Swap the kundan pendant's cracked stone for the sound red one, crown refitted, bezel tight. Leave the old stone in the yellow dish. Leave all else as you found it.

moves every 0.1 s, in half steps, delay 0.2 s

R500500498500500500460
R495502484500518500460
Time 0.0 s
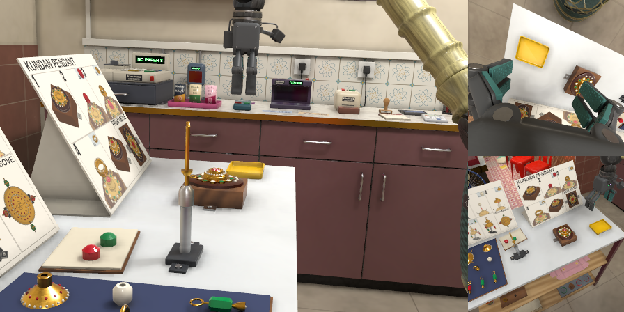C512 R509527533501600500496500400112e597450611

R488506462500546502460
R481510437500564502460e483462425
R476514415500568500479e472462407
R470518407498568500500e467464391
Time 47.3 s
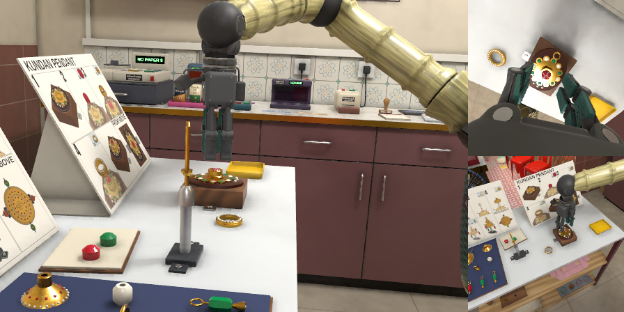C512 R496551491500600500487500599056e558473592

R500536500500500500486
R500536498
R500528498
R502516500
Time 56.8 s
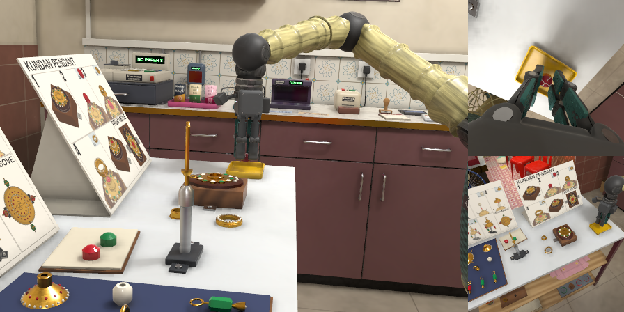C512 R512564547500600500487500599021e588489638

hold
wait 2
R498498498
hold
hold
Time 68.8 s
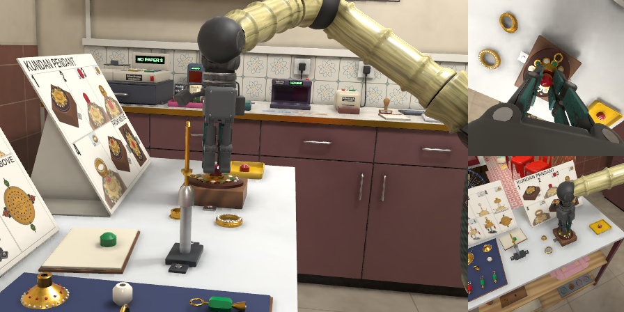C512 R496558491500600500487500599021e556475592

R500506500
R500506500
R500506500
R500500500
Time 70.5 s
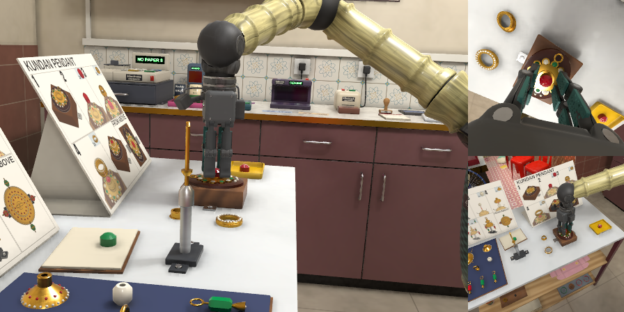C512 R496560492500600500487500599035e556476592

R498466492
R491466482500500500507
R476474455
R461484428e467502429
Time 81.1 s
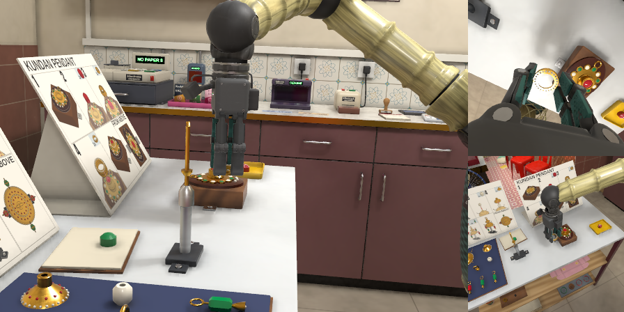C512 R500551472500600499487501599044e553470575

R482516583e517516559
R488522549e507512534
R497524516e498510510
R502518498e494506498
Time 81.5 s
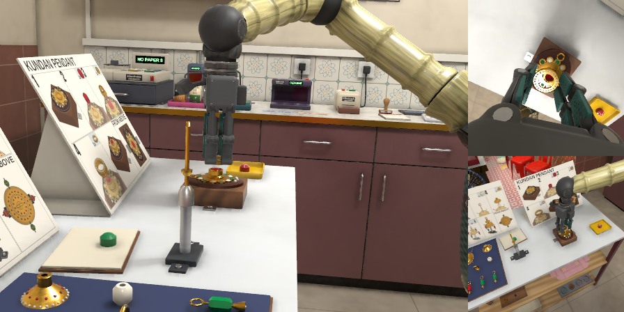C512 R496553491500600499487501599044e558472590

R502512498
hold
hold
hold
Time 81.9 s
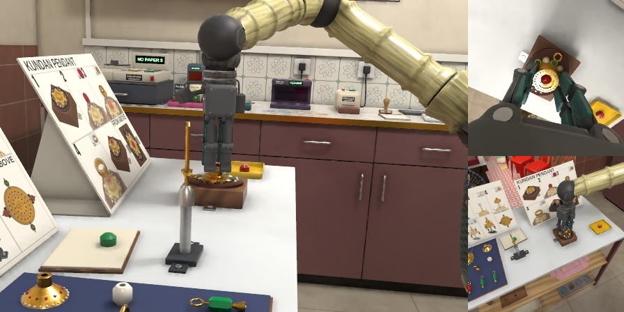C512 R496557492500600500487500599044e557474592

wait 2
R500500498
R500504498
R500506500
R500506500
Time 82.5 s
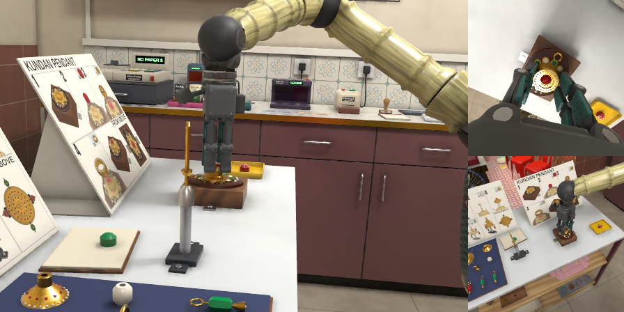C512 R496557492500600500487500599044e557474592

R500504500
R500504498
R500506498
R500506500
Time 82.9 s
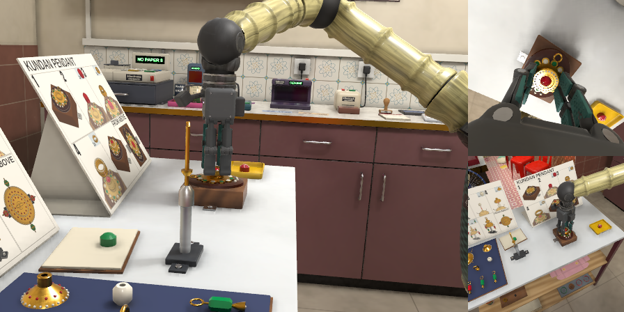C512 R496558492500600500487500599044e557475592

R500504500
R500504500
R500500500
hold
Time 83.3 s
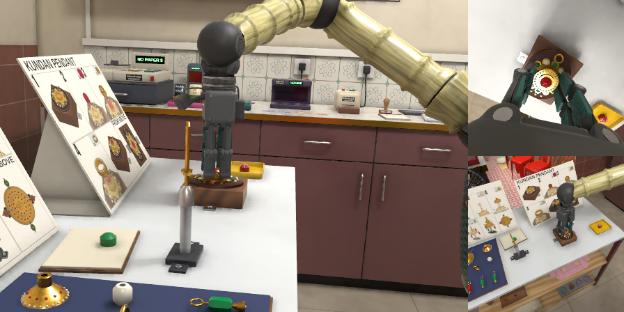C512 R496560491500600500487500599044e556475592

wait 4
R500500502500528500500
R500500502500558500500
R500500500500582500500e515466479
R500500500500600500500
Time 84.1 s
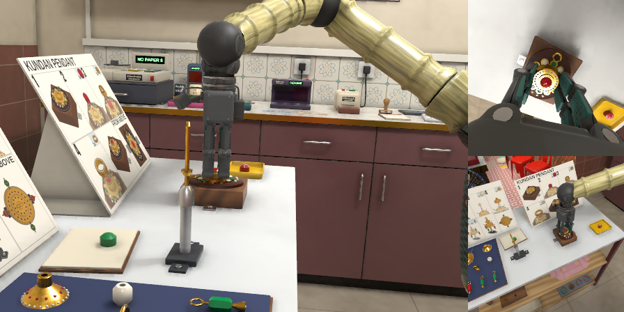C512 R496560491500600500501500600044e557474591

R500500500500606500500
R500500500500606500500e525454467
R500500500500606500500
R500500500500604500500
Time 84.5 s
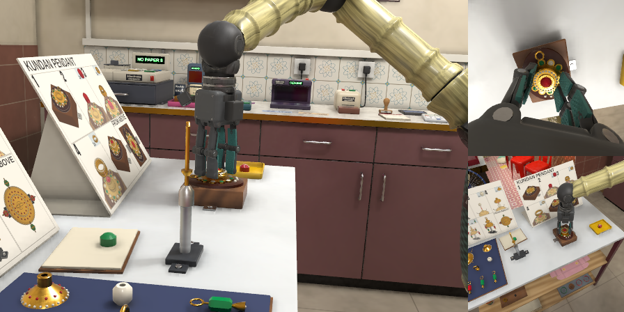C512 R496560491500600500569500572044e561465585

R500500500502604500500e526450453
R500500500502606500500
R500500500500606500500
R500500500500604500500
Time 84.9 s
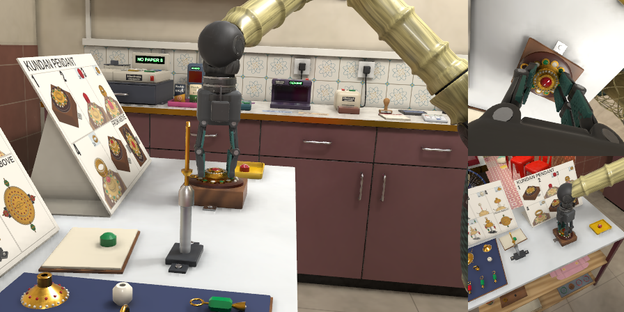C512 R496560491500600500600500500044e567454576

R500500500500606498500e533458432
R500500500500606498500
R500498500502606500500e533464425
R500498500502604500500
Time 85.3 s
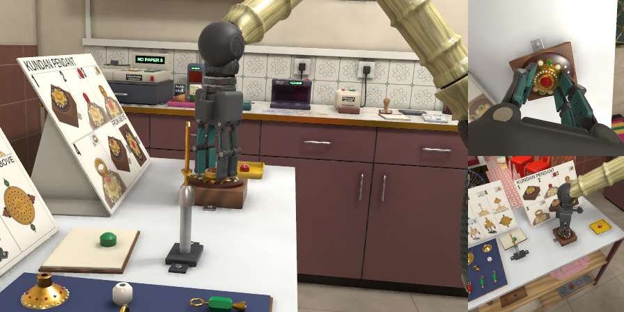C512 R496560491500600499568500427044e574444562

R500498500500606500500
R500498500500604500500
R502498500500604500500
R502500500500604500500
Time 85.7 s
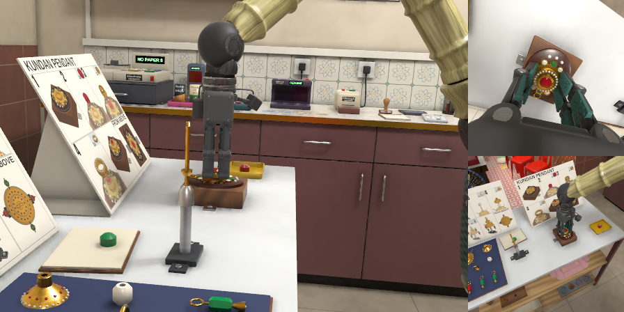C512 R496560491500600500493500400044e581437545

R502500500502606500500e530490411
R502500500502606500500
R502500500500604500500
R502500500502598500500
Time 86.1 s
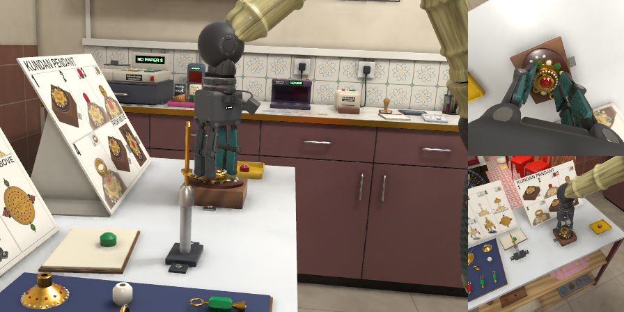C512 R496560491500600500430500429044e588433526

R502500500502560500500
hold
hold
R502500500500500500510
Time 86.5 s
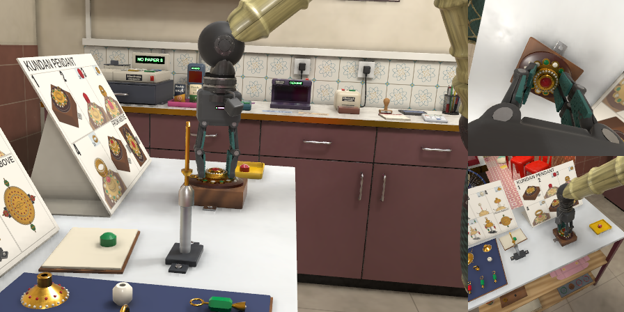C512 R496560491500600500401500488044e593434509

R502500500500500500508
hold
hold
R500500500500492500500
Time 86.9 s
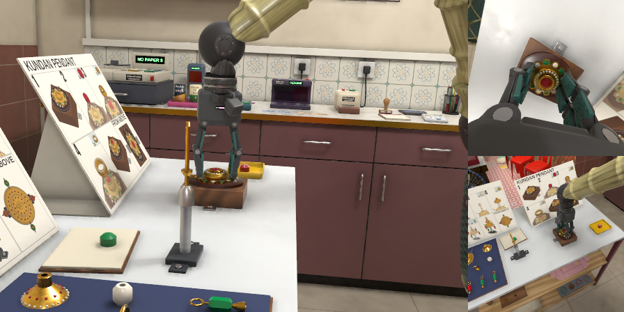C512 R496560491500600500401500489052e593434508

R500500500500456500500
R500500500500418500500
R500500500500400500500
R500498498502396500500e468502593
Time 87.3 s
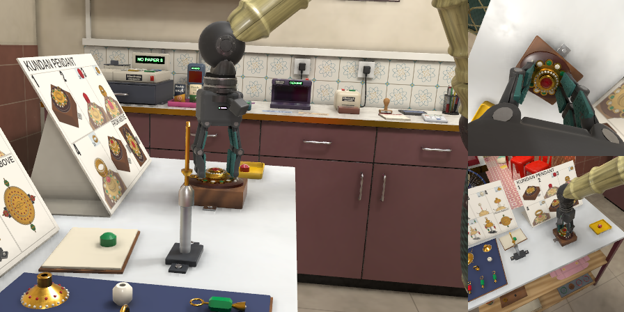C512 R496560491500600500406500466052e592433512

R500498498502398500500
R500500500500400500500
R500500500500398500500
R500500500500398500500
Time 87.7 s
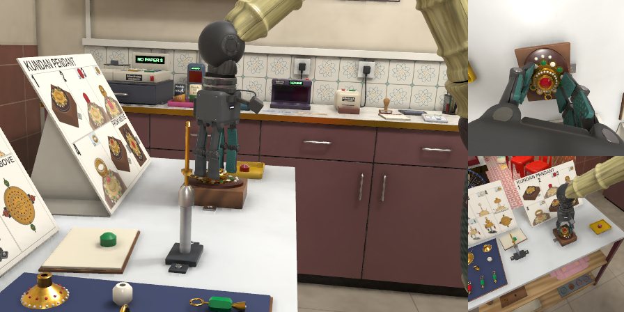C512 R496560491500600500458500409052e586433531

R500500500500400500500
R500500500500398500500e464534584
R500500498500398500500
R500500500500400500500
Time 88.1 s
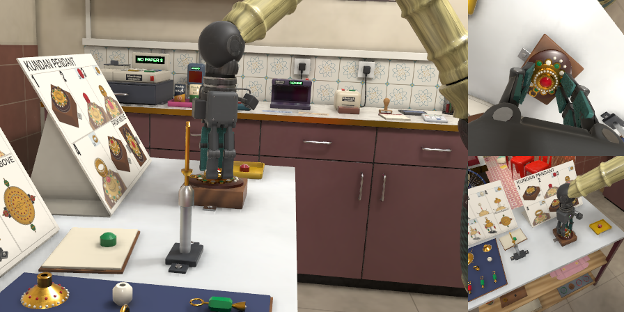C512 R496560491500600500535500406052e579438549

R500500500500398500500
R500500498500400500500e465546566
R500500500500400500500
R500500500500400500500
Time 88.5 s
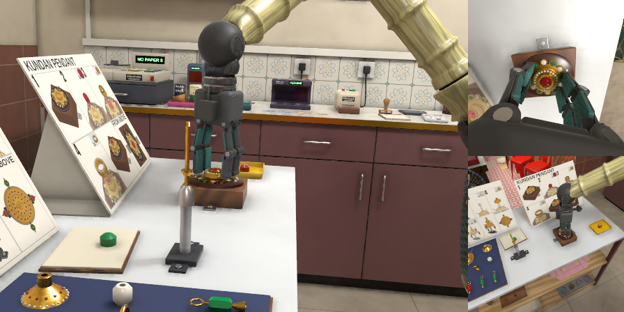C512 R496560491500600500586500450052e572446566

R502500498500398500500e470550551
R500500498502398500500
R500502500500398500500
R500500500500398500500e476550541
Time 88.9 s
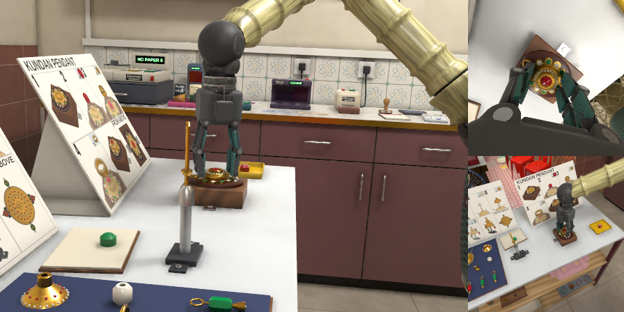C512 R496560491500600500594500534052e565457578

R500500500500398502500
R500502500500398500500e477548533
R502502498500398500500
R500500500500406500500e481542525
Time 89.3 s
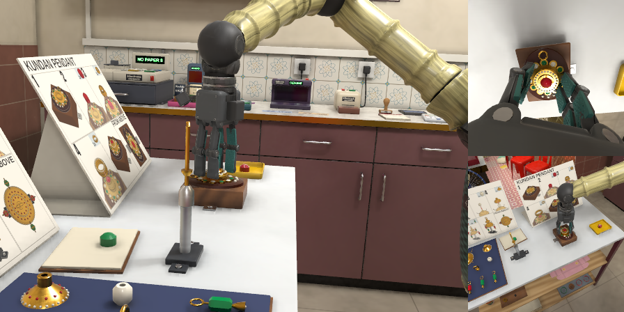C512 R496560491500600500542500591052e560467587

R500500500500444500500
R500500500500482500500
hold
R502500498500500500484
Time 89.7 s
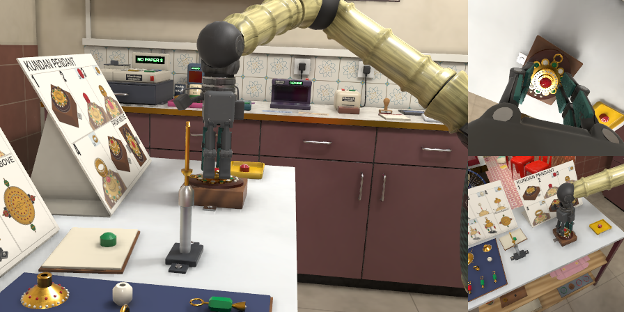C512 R496560491500600500488500599052e556475592

hold
R500500500
hold
R500500500500508500500
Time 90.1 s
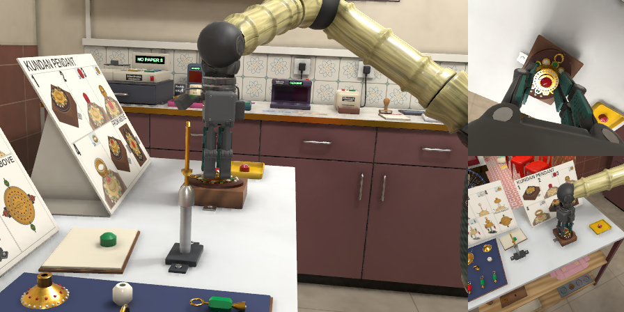C512 R496560491500600500487500599044e556475592

R500500498500544500500
R500500498500582500490e513466481
R500500498500600500500
R500500500500602500500
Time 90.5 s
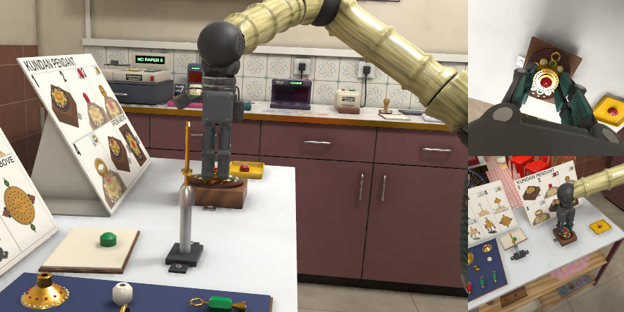C512 R496560491500600500511500599044e557473590

R500500500500602500500e523458469
R500500498500600500500
R500500498500602500500
R500500498500602500500e524454459
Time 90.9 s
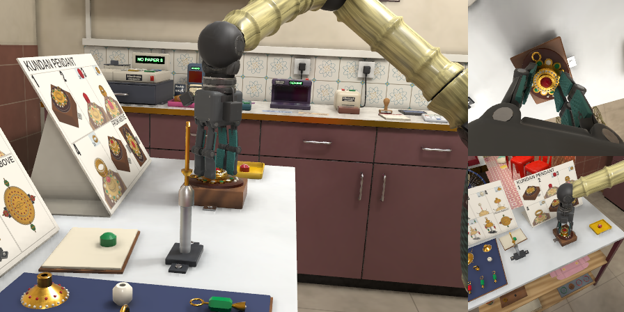C512 R496560491500600500578500563044e561464584

R500500498500602500500
R500500498500602500500
R500500498500602500500
R500500498500602500500e530458443
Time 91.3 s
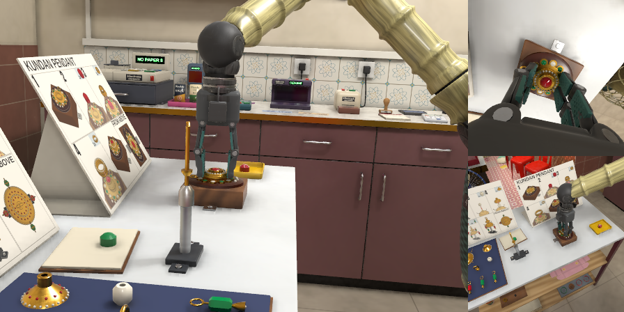C512 R496560491500600500599500489044e567454575

R500500498500600500500
R500500498500600498500
R500500498500602498500
R500500498500602500500e533468425
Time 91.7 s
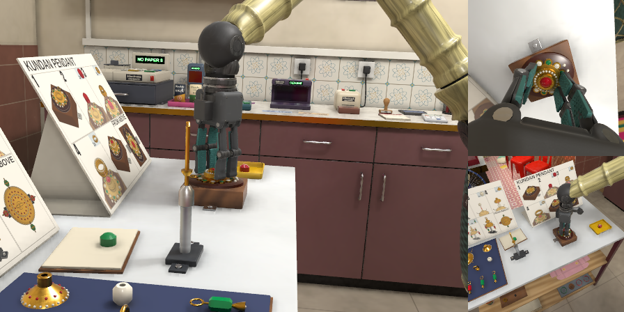C512 R496560491500600500570500428044e574444562

R500500498500602500500
R500500498500602500500
R500500498500600500500
R500500498500600500500e530486419
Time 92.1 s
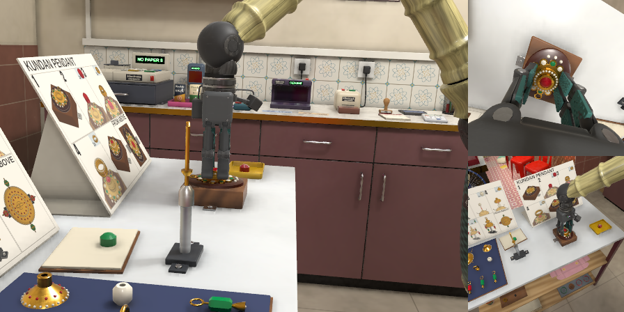C512 R496560491500600500488500401044e581437545

R500500498500602500500
R500500498500602500500
R500500498500600500500
R500500498502594500500e524504417
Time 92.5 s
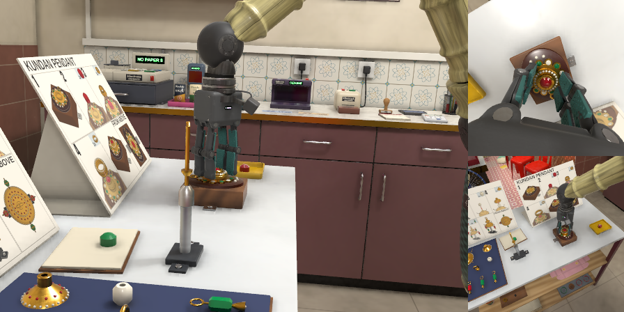C512 R496560491501600499422500438044e587433526

R500500498502558500500
hold
R500500498500502500500
hold
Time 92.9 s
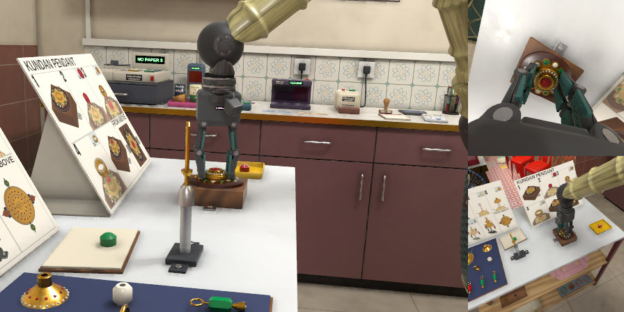C512 R496560491500600500401500488044e592434510

hold
R500500500500500500500
hold
hold
hold
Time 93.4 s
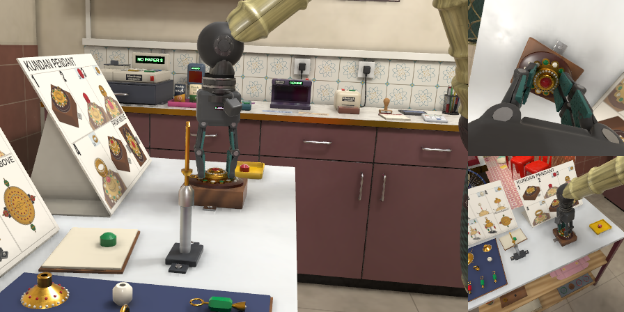C512 R496560491500600500401500490044e593434509

R500500498500500500510
R500500498500500500508
hold
hold
R500500500500496500500
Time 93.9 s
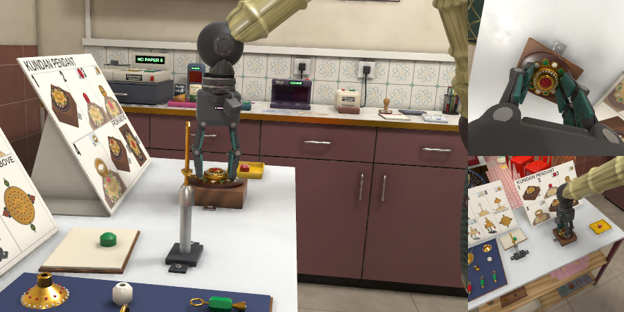C512 R496560491500600500401500490052e592434509

R500500500500462500500
R502500500500422500500
R500500502500402500500
R500498500500398500500
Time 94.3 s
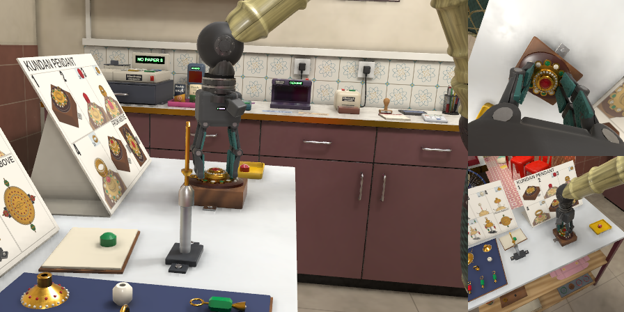C512 R496560491500600500405500470052e592433512

R500498498500398500500e470506593
R500500500500398500500
R500500502500398500500
R500500500500400500500
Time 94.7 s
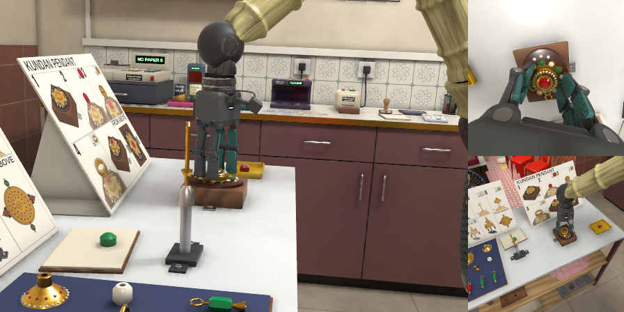C512 R496560491500600500454500411052e586434531

R500500498500400500500e468528585
R500500500500398500500
R500500502500400500500
R502498498500400500500
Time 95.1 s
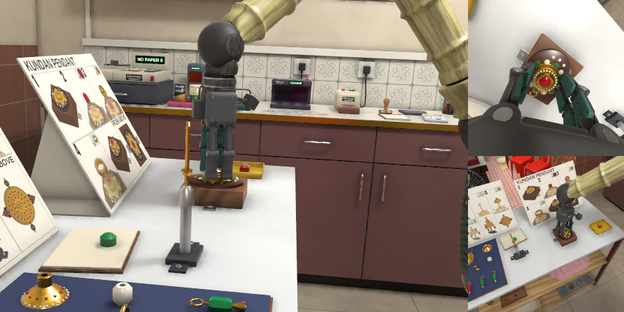C512 R496560491500600500531500405052e579438550

R502500498500400500500e465542570
R500502500500398500500
R498502500500398500500
R500500498500400500500e470548555
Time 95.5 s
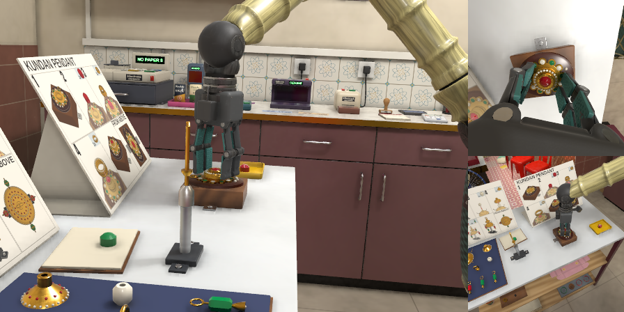C512 R496560491500600500589500455052e572446566

R500500500500400500500
R500500502500400500500
R502500500500398500500e474548543
R502500498500398500500
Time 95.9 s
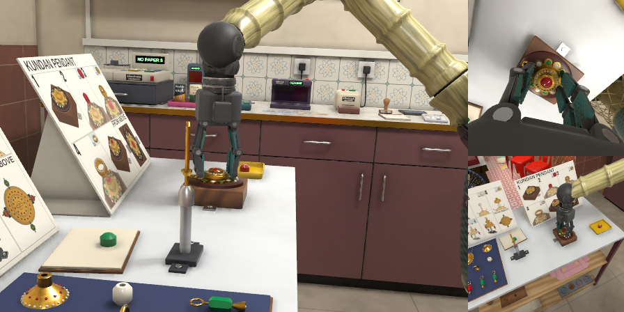C512 R496560491500600500595500531052e565457578

R500502500500400500500e476548535
R500500500500398500500
R500500498500400500500e479546527
R500500498500402502500
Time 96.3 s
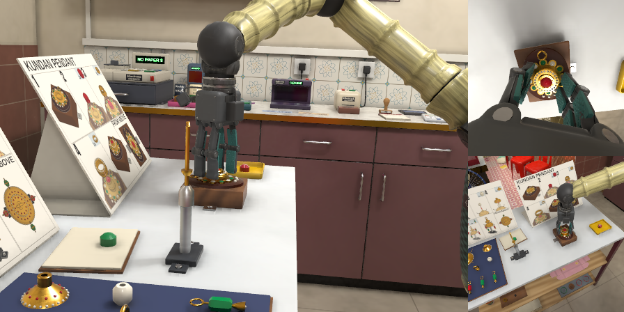C512 R496560491500600500545500589052e560467587

R500502500500434502500
R500500500500474500500
hold
R502500498500500500484
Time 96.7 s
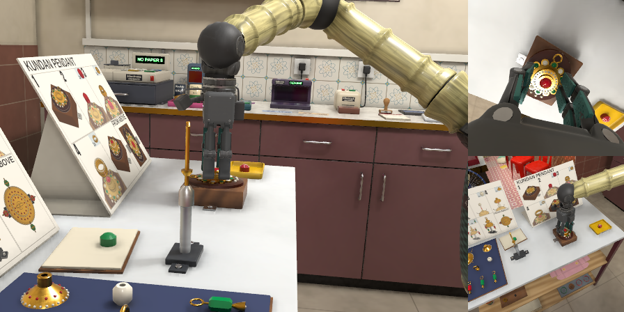C512 R496560491500600500489500599052e556475592

R502500500500502500500
R500500500
hold
R500500498500502500500
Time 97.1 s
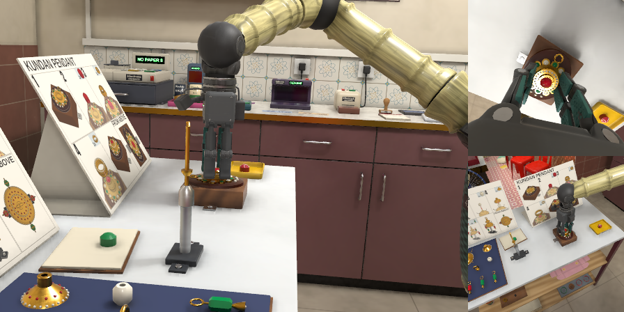C512 R496560491500600500488500599044e556475592

R500500498500536500500e504490494
R500500498500576500500
R500500498500596500500e517460477
R500500498500602500500
R500500498498602500500
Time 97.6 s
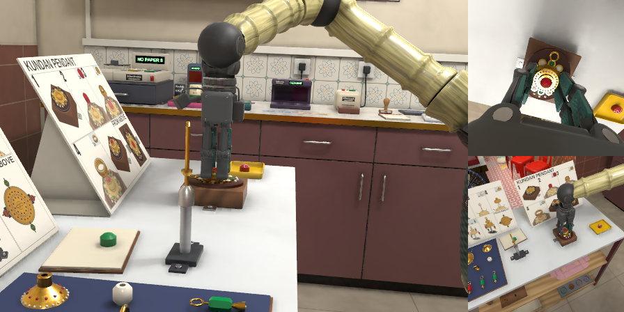C512 R496560491500600500516500599044e557472590

R500500498498604500500e523456469
R500500498500600500500
R500500498500600500500
R500500498500602500500e526454457
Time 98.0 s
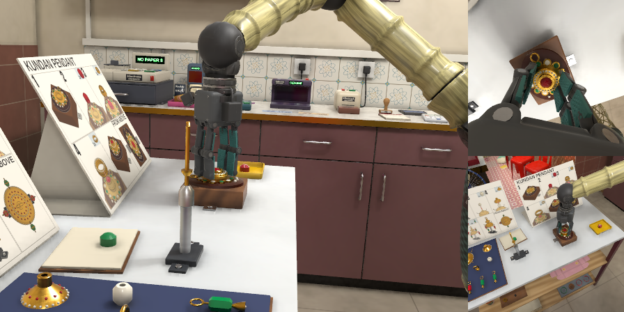C512 R496560491500600500582500557044e562462583

R500500498500602500500
R500500498500600500500
R500500498500600500500
R500500498500602500500e531460439
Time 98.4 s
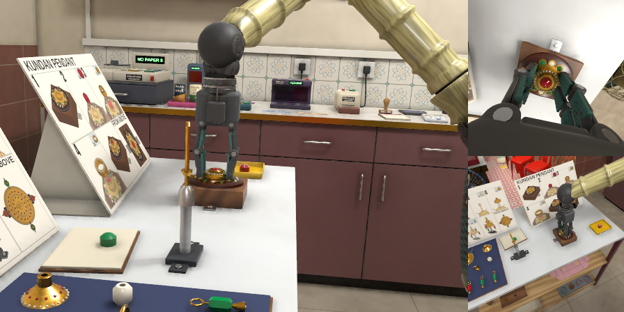C512 R496560491500600500598500483044e568452573

R500500498500602498500
R500500498500602498500
R500500498500602500500
R500500498500602500500e531470425
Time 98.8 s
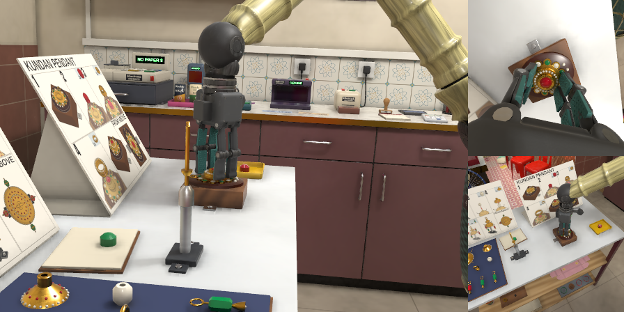C512 R496560491500600500558500418044e575443559

R500500498500600500500
R500500498500600500500
R500500498500602500500
R500500498500602500500e530488415
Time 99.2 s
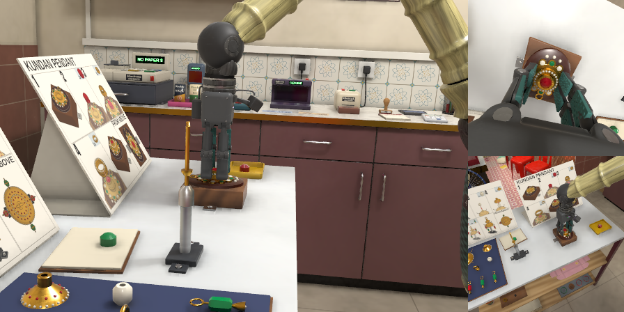C512 R496560491500600500483500401044e582436542

R500500498500600500500
R500500498500600500500
R502500498500600500500
R500500498502566500500
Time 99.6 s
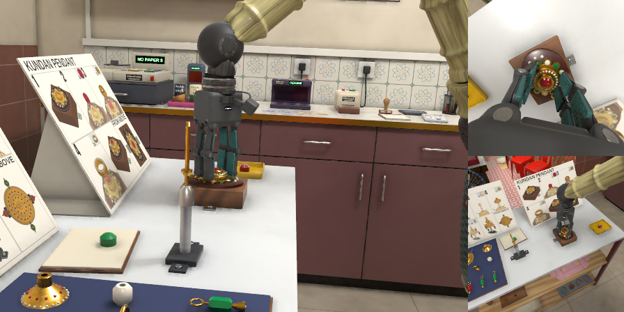C512 R496560491500600499418500442044e588433523

R500500498502524500500
hold
hold
R500500498500500500510
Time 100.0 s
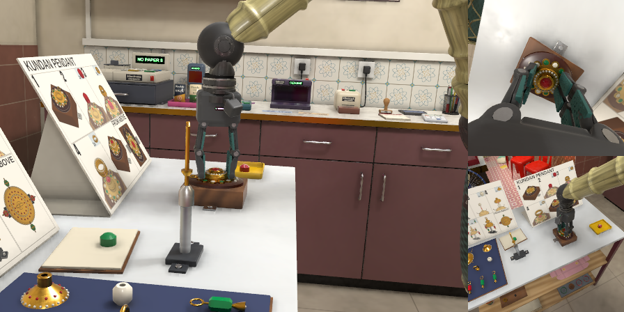C512 R496560491500600500401500489044e592434510

R500500498500500500508e498498508
hold
hold
R502500500500482500500
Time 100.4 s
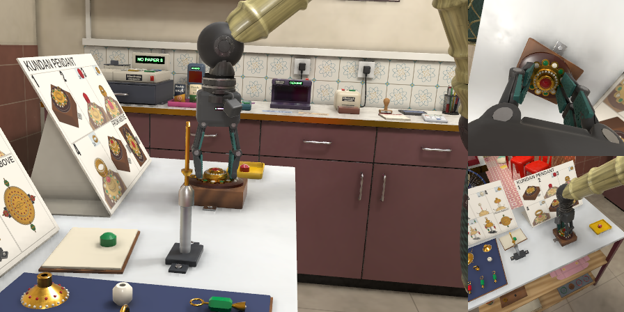C512 R496560491500600500401500489052e592434510

R502500500500442500500
R500500502500410500500
R498500502500400500500
R500498498500398500500e470506591
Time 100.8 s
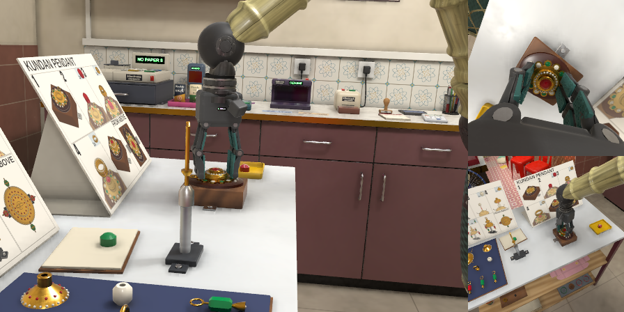C512 R496560491500600500405500469052e591433516

R502498498500398500500
R500500502500400500500
R500500500500400500500e466522586
R500500498500398500500
